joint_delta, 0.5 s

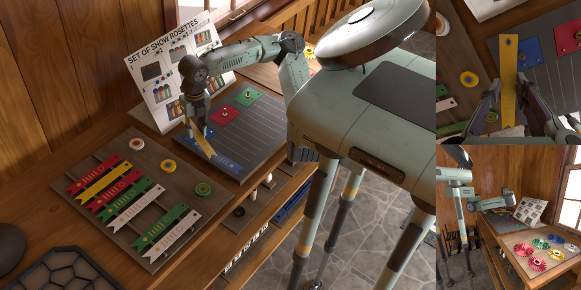R joints 50 102 -72 125 111 -97 -80, 578 99 103, 0 1 -100, -36 -93 -1, 30. Torso joints 605. Base. Camera -161 848 1132, 45 -52 -72, -76 -65 0

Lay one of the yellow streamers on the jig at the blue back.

R673452528638510488264499
